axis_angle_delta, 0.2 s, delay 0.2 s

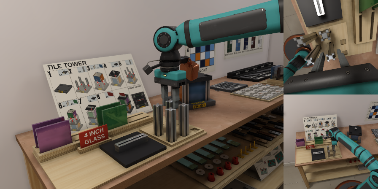R 459 282 116, 0 0 -100, 98 19 0, 40. Base. Camera -189 709 371, 87 -42 -27, -45 -89 -5

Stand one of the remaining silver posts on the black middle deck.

position: 0.0 0.0 -1.3; rotation: 0.11 -0.99 -0.12 0.1
base: 0.0 0.0 0.0
